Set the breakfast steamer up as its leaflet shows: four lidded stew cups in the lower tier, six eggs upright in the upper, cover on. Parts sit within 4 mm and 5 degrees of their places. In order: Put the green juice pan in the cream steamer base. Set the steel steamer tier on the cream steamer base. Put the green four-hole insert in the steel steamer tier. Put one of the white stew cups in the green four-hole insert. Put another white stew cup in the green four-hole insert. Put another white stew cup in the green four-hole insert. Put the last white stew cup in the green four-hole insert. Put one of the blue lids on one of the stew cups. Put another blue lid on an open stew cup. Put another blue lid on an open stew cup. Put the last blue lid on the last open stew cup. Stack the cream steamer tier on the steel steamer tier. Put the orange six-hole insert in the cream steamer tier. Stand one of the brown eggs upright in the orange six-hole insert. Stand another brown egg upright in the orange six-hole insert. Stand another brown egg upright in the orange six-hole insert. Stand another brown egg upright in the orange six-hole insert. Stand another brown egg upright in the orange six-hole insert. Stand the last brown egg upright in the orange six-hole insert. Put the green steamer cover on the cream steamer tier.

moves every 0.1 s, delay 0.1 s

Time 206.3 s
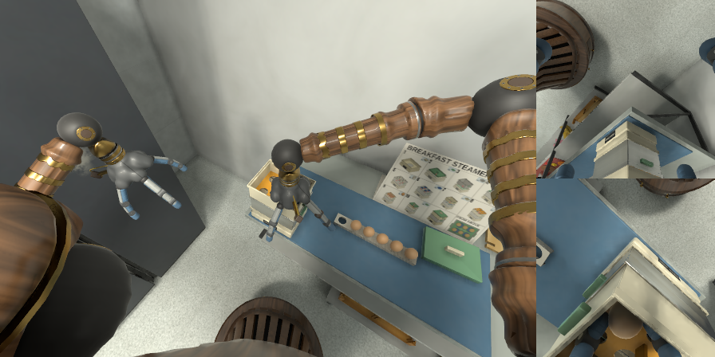C553 R521665340513599502421509560171t500349652i637500662m501540680r462499679e607555328 L405650351527596503425520563195t500610679i610500679m500390679r390500679e344620261

Rt500501501i502500499m500503500r497500500
hold
Ri502500499
Ri502500499m499503499r497501499
Rm499503500r497501500
Rr496500500
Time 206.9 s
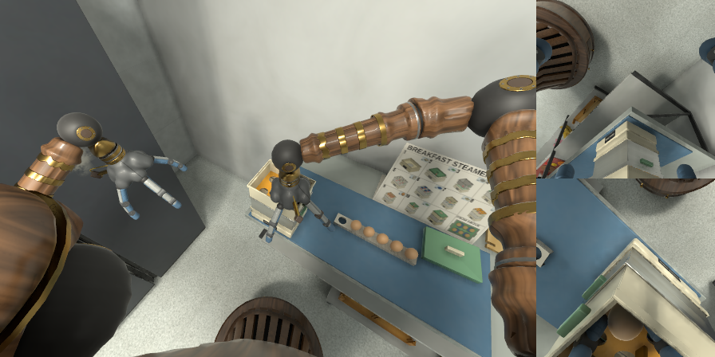C553 R521665340513599502421510560174t500350653i640500661m501543679r458499679e607556328 L405650351527596502425520563195t500610679i610500679m500390679r390500679e344620261

Rr496500501
R500500499m500502500
Rr497501500
hold
hold
R501487498t500503502m500501500e500489499
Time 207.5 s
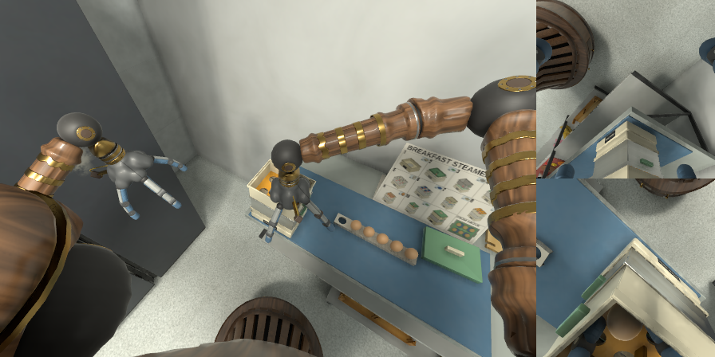C553 R521665340513599502421510560177t500350653i640500660m500546679r453500679e607556328 L405650351527596503425520563195t500610679i610500679m500390679r390500679e344620261

R502473498500501500500e501481497
R503460499500504500500t500503502e505477494
R508455499500509500500t500504502e511474490
R526460501500519501500e527476481
R542470503499528502500t500503502e542482472
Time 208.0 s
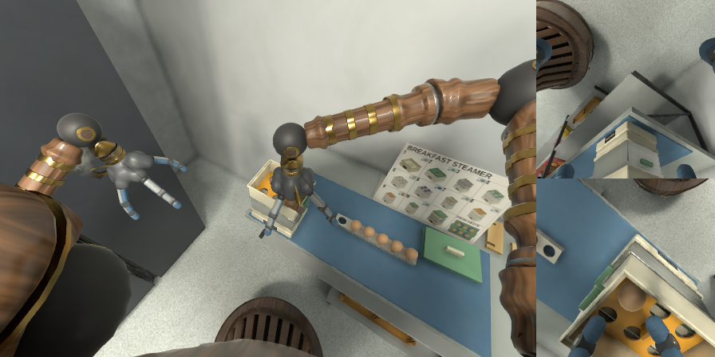C553 R522650340513599501425509565173t500354656i640500660m500547679r453500679e610545325 L405651351527596503425520563195t500610679i610500679m500390679r390500679e344620260

R549482503499532503500t500503501e543489469
R549492503500533502500e541494469
R546498503501533502500t500501500e536497470
R543500502501533502500e533498470
R542501502501532502500e531499469
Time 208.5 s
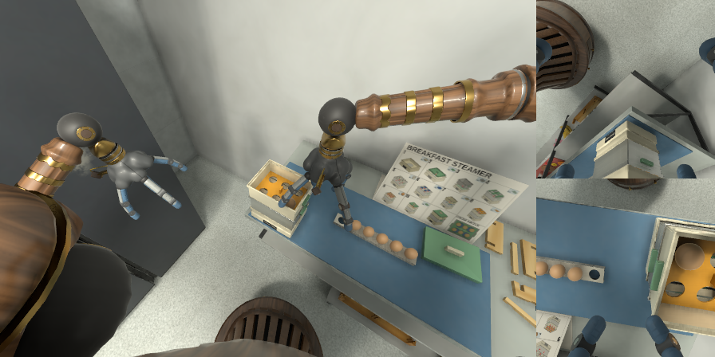C553 R548641342507600495480506598169t500359658i640500660m500547679r453500679e636539304 L404650351527596503425520563195t500610679i610500679m500390679r390500679e344620260

R543503502501532502500e528499469
R543506501501532501500
R543508501502532501500
R543512502502532501500
R542517502502532501500e520507473
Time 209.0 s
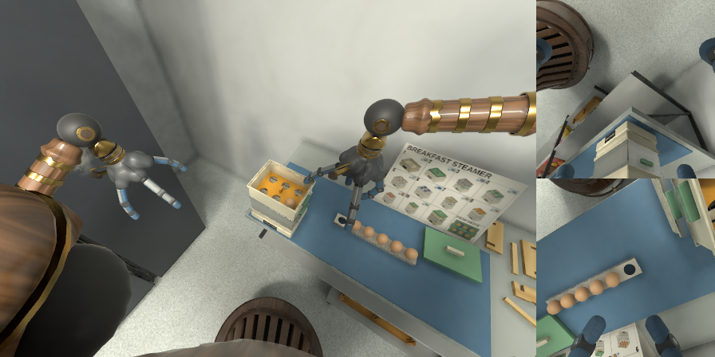C553 R568644343501600495535504594169t500358658i640500660m500547679r453500679e649539290 L404651351527596503425520563195t500610679i610500679m500390679r390500679e344620261

R539528501503532500500e516512479
R534539501503530500500e514520485
R522550500502522500500e509530496
R510557499502513500500e502537507
R502558499501506499500e499539512
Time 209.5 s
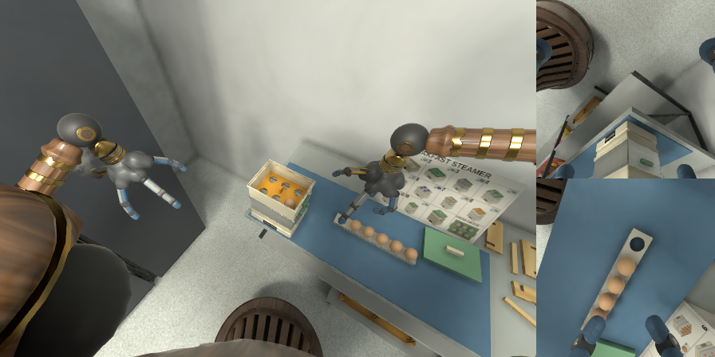C553 R587662344498600499580502560169t500358658i640500660m500547679r453500679e657548280 L404651351527596503425520563195t500610679i610500679m500390679r390500679e344620261

R499554499e497539512
R499547498501499500500e496533510 Le500502503
R499538498
R500527499
R500520498
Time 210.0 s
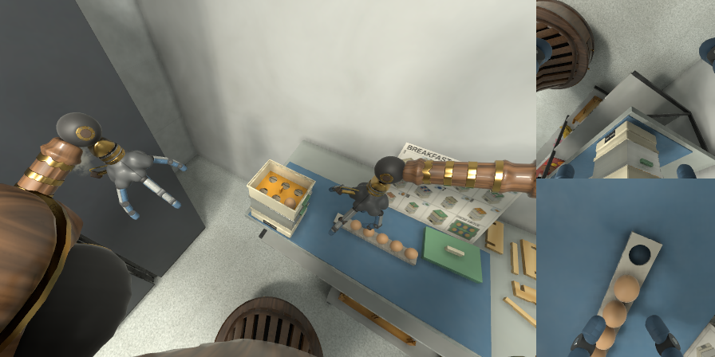C553 R587690344498600499583502556169t500358658i640500660m500547679r453500679e656567284 L404650351527596503425520563195t500610679i610500679m500390679r390500679e344620261

R500509499
R500502499
hold
hold
R500508499
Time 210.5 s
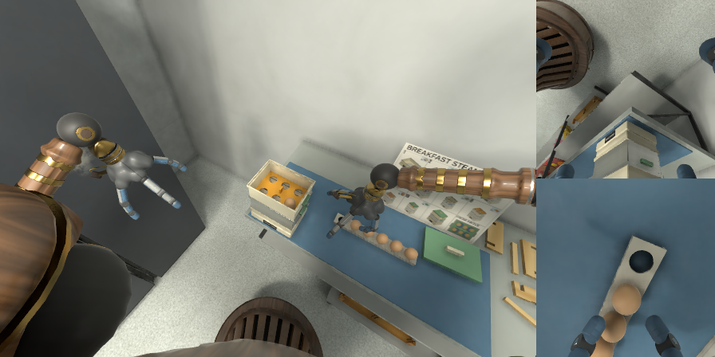C553 R587695344498600500583501556169t500358658i640500660m500547679r453500679e656571285 L404650351527596503425520563195t500610679i610500679m500390679r390500679e344620261

R500517500e496512505
R500520499e495513506
R500517499e496510505
R500513499e497510503
R500508499
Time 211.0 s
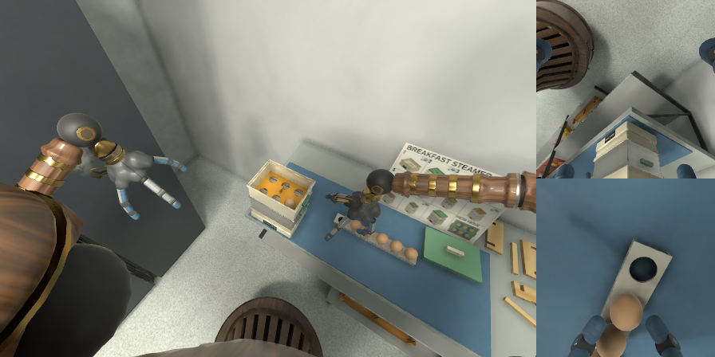C553 R587703344498600500583501556169t500358658i640500660m500547679r453500679e654576287 L404651351527596502425520563195t500610679i610500679m500390679r390500679e344620261

R500504499
hold
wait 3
Rm500497501r503500501
hold
Rm500497500
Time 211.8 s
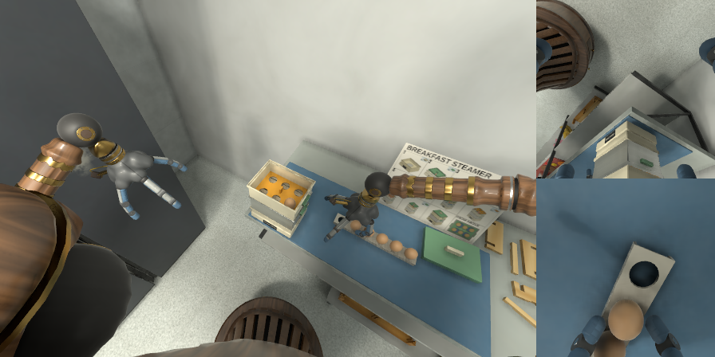C553 R587706344498600500583501556169t500358658i640500660m500547680r453500679e654578287 L404651351527596503425520563195t500610679i610500679m500390679r390500679e344620261

Rm500495499r504500500
Rm500495499r505500499
Rr505500499
Rm499496499r505500499
Rm499496499r505501499
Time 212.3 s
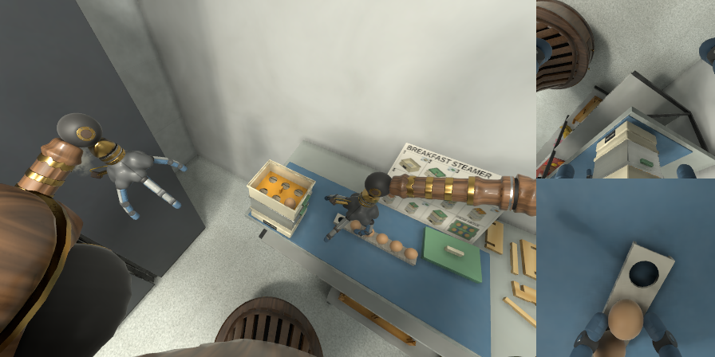C553 R587706344498600500583501556163t500358658i640500660m501541680r459500680e654578287 L404651351527596503425520563195t500610679i610500679m500390679r390500679e344620261

Rm498495499r505501499
Rr505502499
Rm497495499r506503498
Rm496495499
Rm496494498r506504498
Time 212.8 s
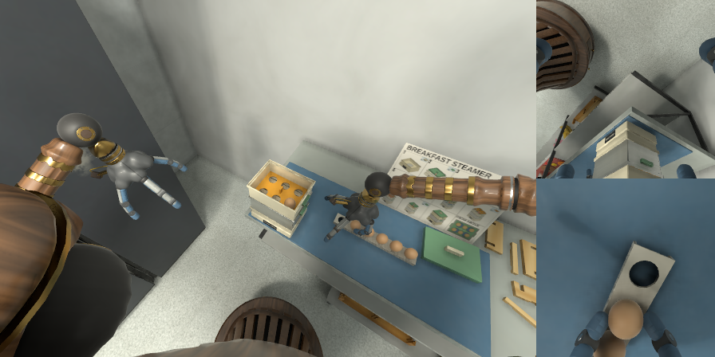C553 R587706344498600500583501556162t500358658i640500660m501540680r461499680e654578287 L404651351527596503425520563195t500610679i610500679m500390679r390500679e344620261

hold
hold
hold
hold
R500489499
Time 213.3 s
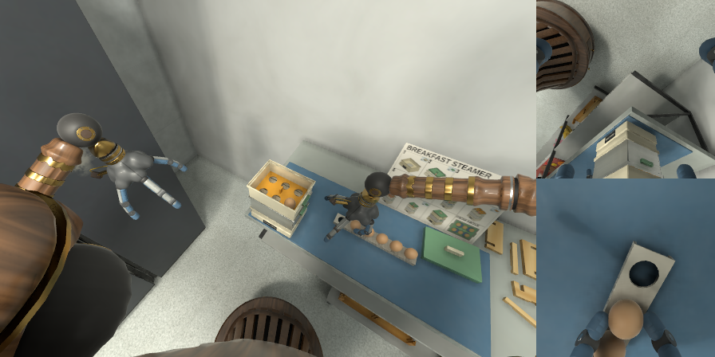C553 R587706344498600500583501556162t500358658i640500660m500540680r461499679e654578287 L404651351527596503425520563195t500610679i610500679m500390679r390500679e344620261

R500477499
R499465499500499500500e504476497
R497457499500498500500e503469499
R493448501500497500500e501464500
R487443501500496501500e499463500
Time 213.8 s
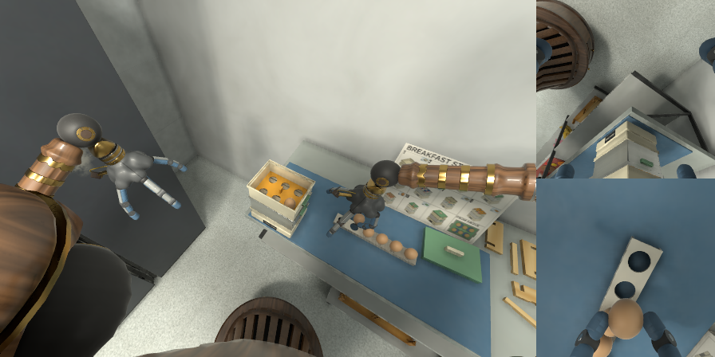C553 R586688345498600501581501558162t500358658i640500660m500540680r461499679e655568286 L404650351527596503425520563195t500610679i610500679m500390679r390500679e344619261

R481441503500496501500e495464504
R474446503499496501500e491471509
R466448505499495501500e485473516
R460454506499495501500e482479521
R454460507499495501500e478483526
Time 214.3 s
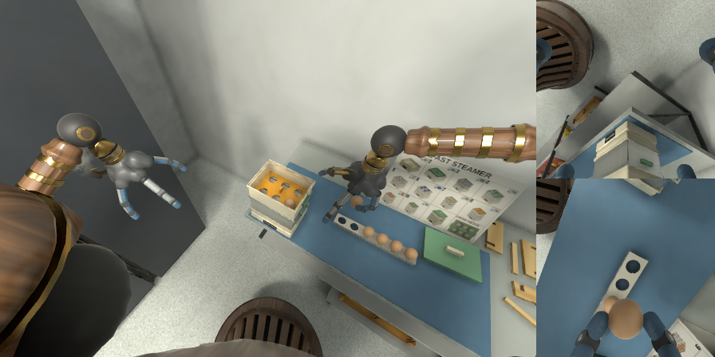C553 R571659347497600501576502565162t500358658i640500660m500540680r461499679e652549288 L404650351527596503425520563195t500610679i610500679m500390679r390500679e344620261

R450465508499495502500e472486531
R446471508500494502500e469491533
R445475508500494501500e465494535
R443480508500495501500e462498536
R442484509500495502500e459500535
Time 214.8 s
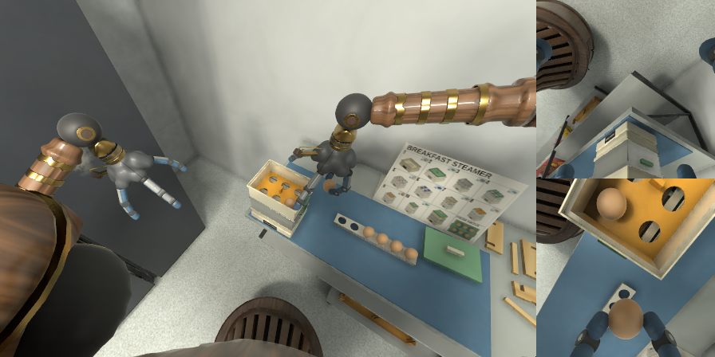C553 R543642352495600500569504572162t500358658i640500660m500540680r461499679e637542305 L404651351527596502425520563195t500610679i610500679m500390679r390500679e344620261

R441488509500495502500e457502534
R441490509500495502500e455504532
R442493508500495501500e453506530
R443495508501495501500e453508527
R447497507501496502500e455508523
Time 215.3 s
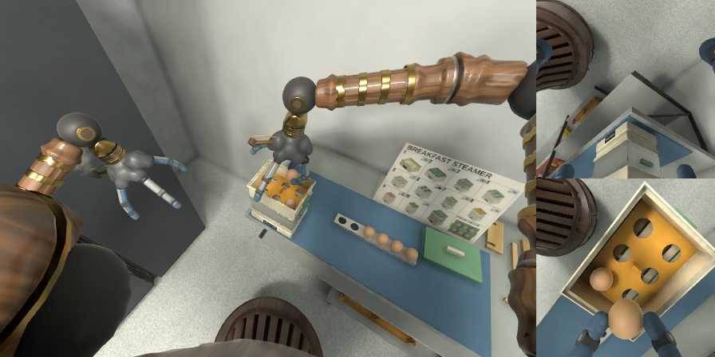C553 R510637358493600498562506578162t500358658i640500660m500540680r461499679e613542323 L405650351527596502425520563195t500610679i610500679m500390679r390500679e344620260

R455501506501497502500e460508518
R466507505501498501500e468511514
R475513503501498501500e475513511
R486515501
R495514500
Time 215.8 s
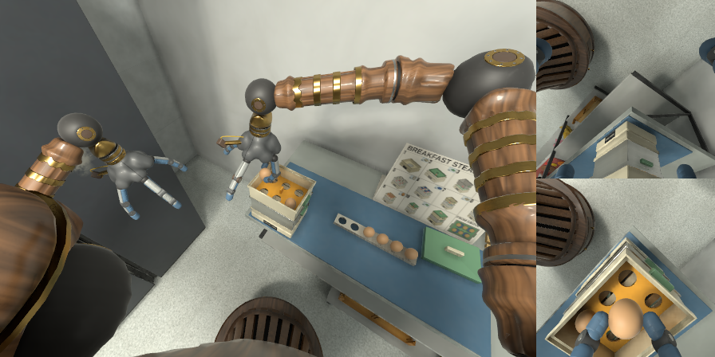C553 R489641362492600498558506581162t500358658i640500660m501540680r461499679e593547332 L405651351527596502425520563195t500610679i610500679m500390679r390500679e345620260

R499508499
hold
hold
hold
hold
hold
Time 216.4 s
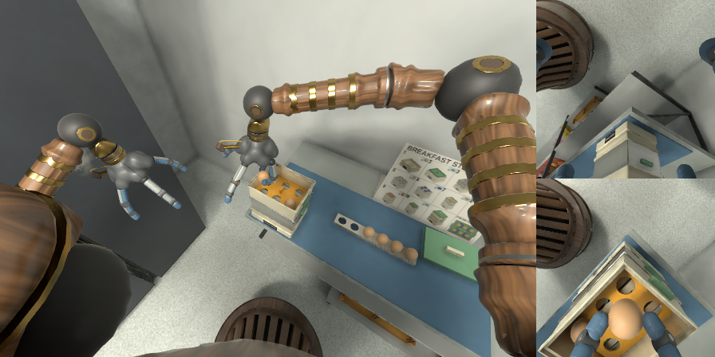C553 R488644362492600498558506581162t500358658i640500660m500540680r461499679e592550333 L405651351527596503425520563195t500610679i610500679m500390679r390500679e344620260

R502499498
hold
hold
hold
R501505499499500501500
R502512499498500502500
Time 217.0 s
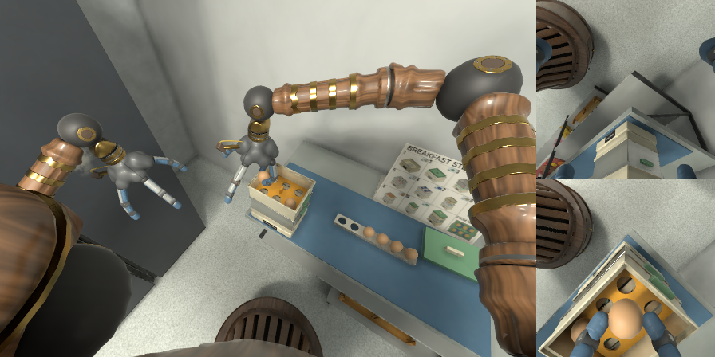C553 R489644362492600498558506581162t500358658i640500660m500540680r461499679e592550333 L405651351527596503425520563195t500610679i610500679m500390679r390500679e344620260

R502518499499500502500
R501521499500500502500e498514502
R501523498500500501500e497512502
R501522498
R500519499
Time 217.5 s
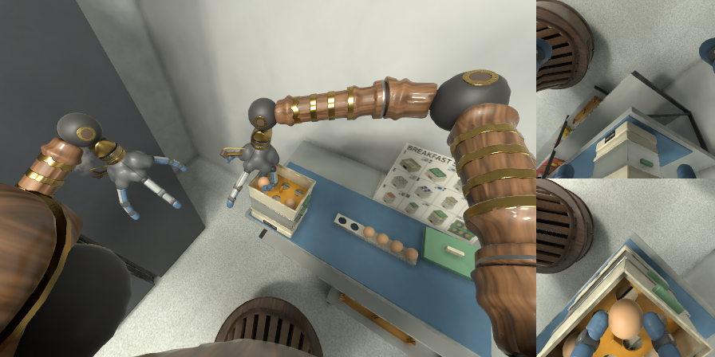C553 R489656362489599496558510581162t500358658i640500660m500540680r461499679e592558334 L405651351527596503425520563195t500610679i610500679m500390679r390500679e344620260

R501516499
R501513498
R501510498
R501508498
R501505498
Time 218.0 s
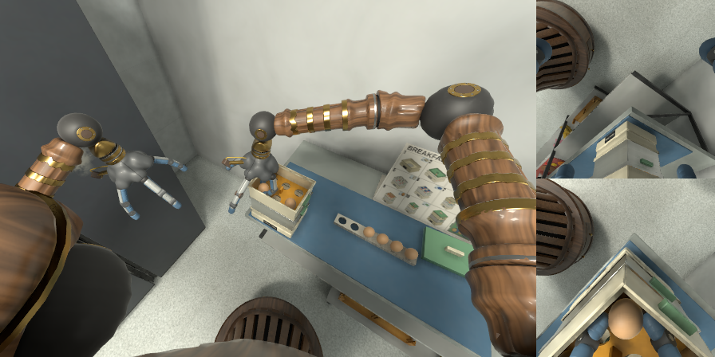C553 R489663362489599496558509581162t500358658i640500660m500540680r461499679e592563334 L405651351527596503425520563195t500610679i610500679m500390679r390500679e344620260

R501502499
hold
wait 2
Rm500503500r497500500
R501501498
Rm500503499r497501499
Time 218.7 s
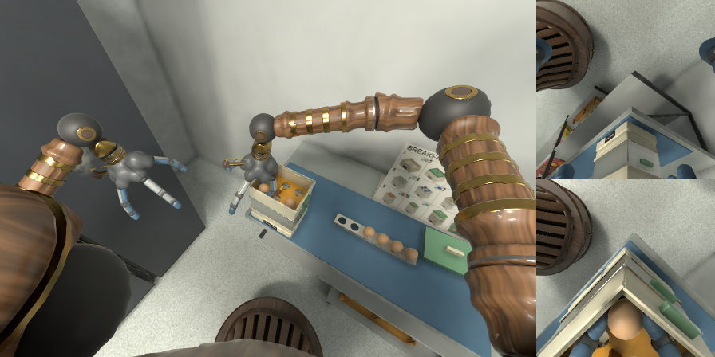C553 R489665362489599496558509581162t500358658i640500660m501540679r460498679e592563335 L405651351527596503425520563195t500610679i610500679m500390679r390500679e344620261

Rm499503499r497501499
Rm499503500r496501500
Rm500505501r495500501
Rm500504501r496500501
hold
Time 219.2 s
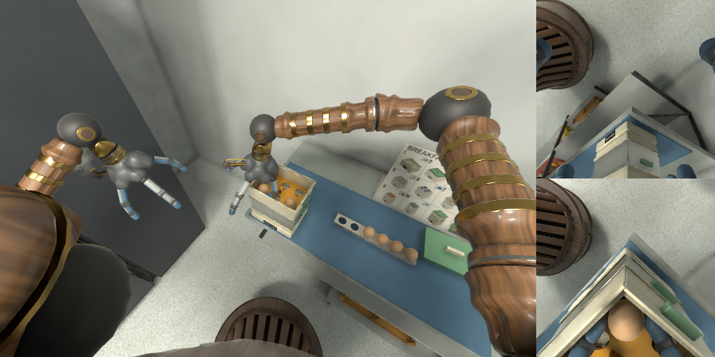C553 R489665362489599496558509581169t500358658i640500660m501547679r454499679e592564334 L405651351527596503425520563195t500610679i610500679m500390679r390500679e344620260

Rr499501500
Rr499501500
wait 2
R501487499e499492500
R501474498e501484499
R505462497e505478497
R513457496499501499500e509475495
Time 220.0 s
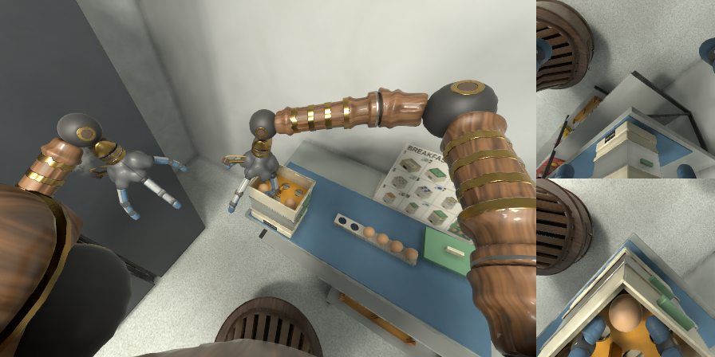C553 R489660362489599497558509581169t500358658i640500660m501547679r453500679e593560334 L405651350527596502425520563195t500610679i610500679m500390679r390500679e344620260

R530460492499502498500e524475489
R547469489499502498500e537479483
R557481486498502497500e543483479
R560490486497503497500e543488477
R561497486497503497500e540492476
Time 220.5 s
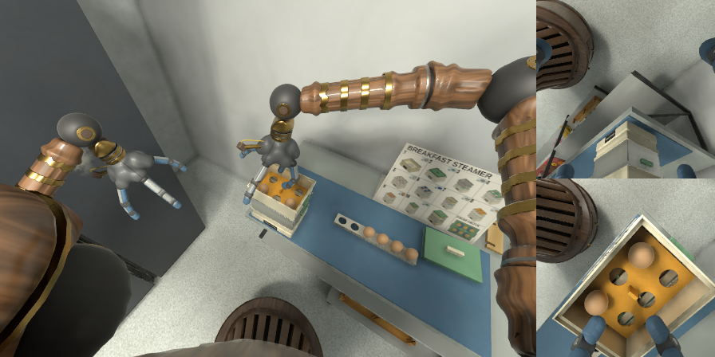C553 R507641357491600496560508579169t500358658i640500660m501547679r453500679e609546326 L405651351527596503425520563195t500610679i610500679m500390679r390500679e344620260

R561500485498503496500e539493474
R561503485498503496500e539496472
R561504485497503496500e536495471
R561506485497503496500e534497470
R560508486498503496500e532497469
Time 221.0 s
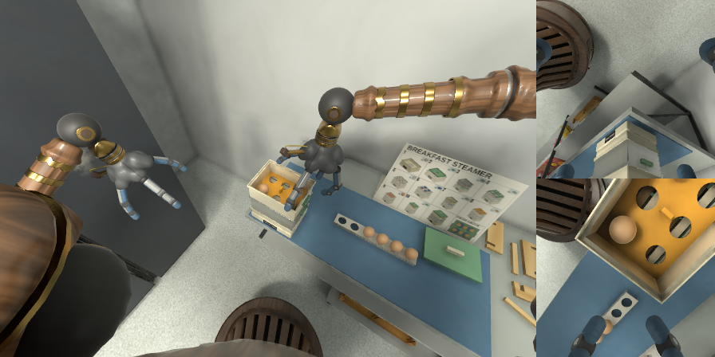C553 R540642350497600493565508576169t500358658i640500660m501547679r453500679e632542310 L405651351527596503425520563195t500610679i610500679m500390679r390500679e344620260

R560511486497503496500e529500470
R559514486497504496500e527502470
R557519486498504497500e524504471
R556523486498503497500e522508473
R552529487498503496500e519511477
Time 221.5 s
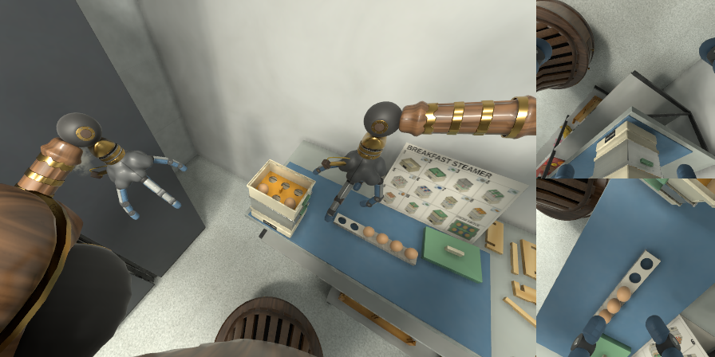C553 R572649342502599489570507571169t500358658i640500660m501547679r453500679e648542291 L404650351527596503425520563195t500610679i610500679m500390679r390500679e344620261

R548536488498503496500e515517483
R540543490498502497500e511522490
R531549492499502498500e507526496
R520552495499502497500e503531503
R511551497e499533508
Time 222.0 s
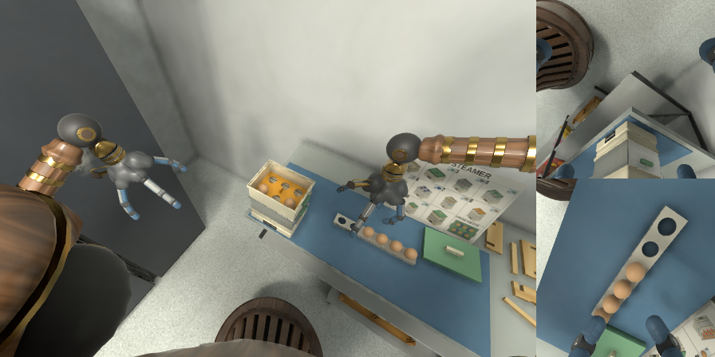C553 R596671337506599484574506567169t500358658i640500660m501547679r453500679e656552282 L404651351527596503425520563195t500610679i610500679m500390679r390500679e344620261

R504545498500501499500e496531510
R500536498e496525509
R499527499
R500518499
R500509499
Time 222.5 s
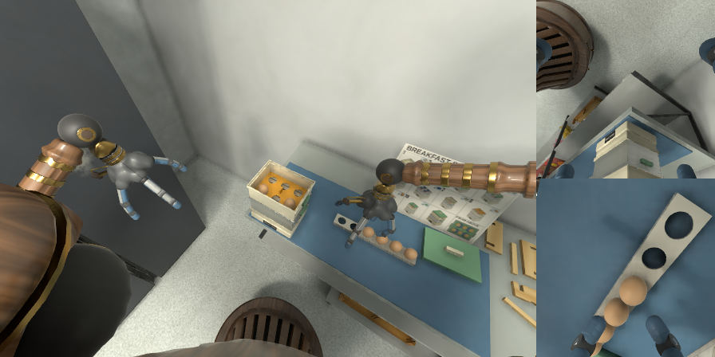C553 R599695336507598483575506566169t500358658i640500660m501547679r453500679e655569286 L404651351527596503425520563195t500610679i610500679m500390679r390500679e344620260

R500502499
hold
hold
R500508499
R500517499
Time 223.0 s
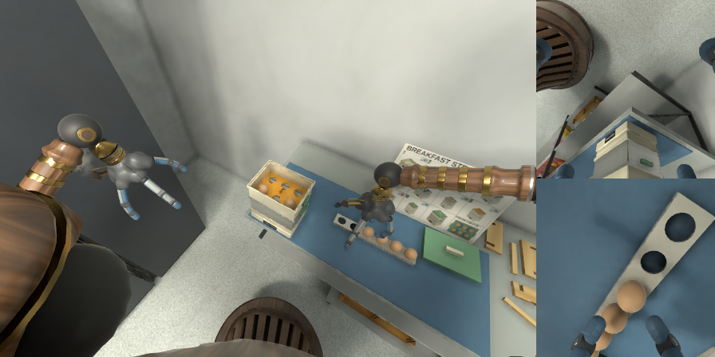C553 R599697336508598484575505566169t500358658i640500660m501547679r453500679e655570286 L404651351527596503425520563195t500610679i610500679m500390679r390500679e344620260

R500520499e496514505
R500518500e496512505
R500513499e496509505
R501509498
R501504499
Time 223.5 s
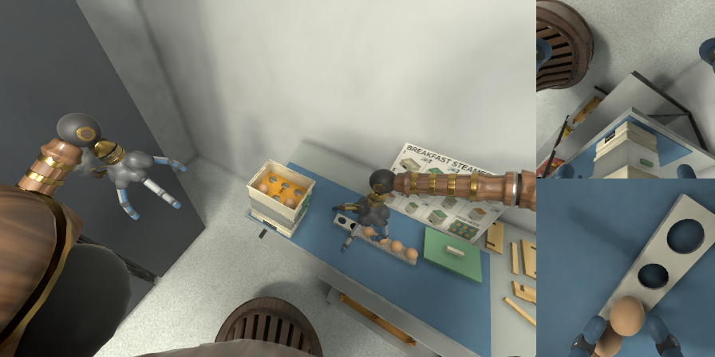C553 R598705336508598483575506566169t500358658i640500660m501547679r453500679e653575288 L404651351527596503425520563195t500610679i610500679m500390679r390500679e344620260

R501501499501500500500
hold
hold
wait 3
R500500500
hold
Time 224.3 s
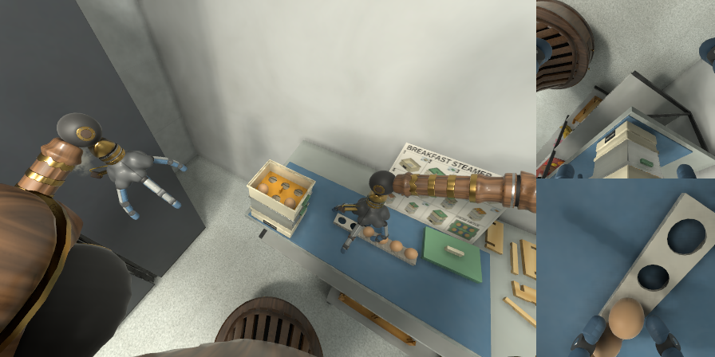C553 R599706336508598484575505566169t500358658i640500660m501547679r453500679e653576288 L404651351527596503425520563195t500610679i610500679m500390679r390500679e344620261

hold
hold
Rm499497501r503500501
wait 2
Rm500496500r504500500
Rm500495499r504500499
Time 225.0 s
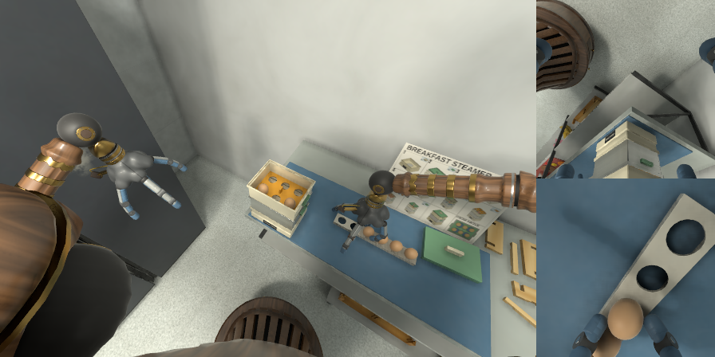C553 R598706336508598484575505566167t500358658i640500660m500545680r456500680e653576288 L404651351527596503425520563195t500610679i610500679m500390679r390500679e344620261

Rm500495499r505500499
Rm500495499r505500499
Rm500495499
Rm500494498r505502499
Rm499494498r505503499
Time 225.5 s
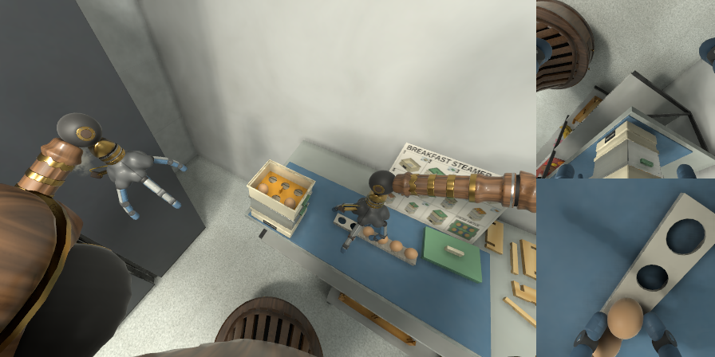C553 R599706336508598484575505566163t500358658i640500660m501541680r459499680e653576288 L404651351527596503425520563195t500610679i610500679m500390679r390500679e344620261

Rr505504499
Rm497495499
R500498499m496494499r507504498
R500489499m495494499
R500477499m495493498
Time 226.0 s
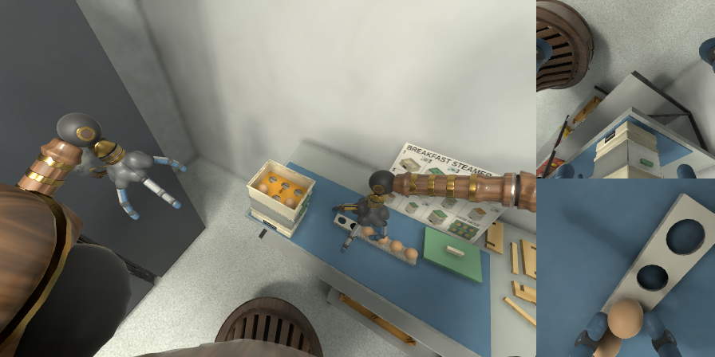C553 R598706336508598484575505566162t500358658i640500660m501540680r459500680e653576288 L404651351527596503425520563195t500610679i610500679m500390679r390500679e344620261

R501464499e504476496
R500453498e504468496 Le500498502
R500445499m496494498r505503498e504462493
R498440499499499500500e502461493
R490438501499498500500e498461497
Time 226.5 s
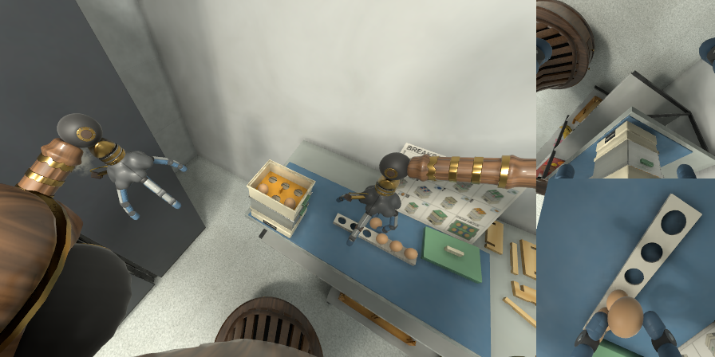C553 R598682336508599485575504566162t500358658i640500660m501540680r459500680e656561284 L404651351527596503425520563195t500610679i610500679m500390679r390500679e344620260

R481440503499498501500e493466503
R470446505499497501500e489472510
R461452506499497501500e483475518
R452460508499497501500e477482527
R446467509499497501500e474488532
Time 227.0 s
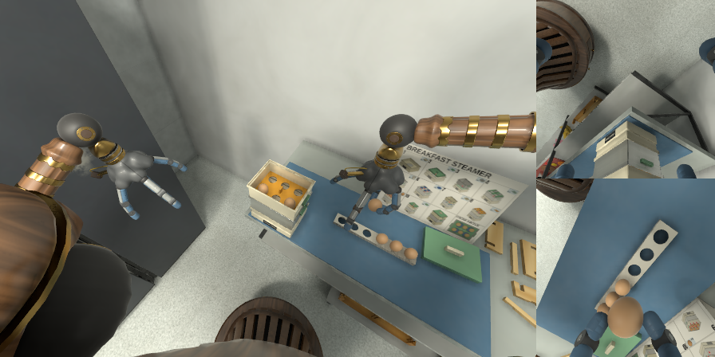C553 R580650340507599485571506571161t500358658i640500660m501540680r459499680e649541289 L404650351527596503425520563195t500610679i610500679m500390679r390500679e344620261

R443474509499497502500e469492536
R441479509500496502500
R440483509500496502500
R440487509500496502500e460503538
R439490509500496502500e457503537
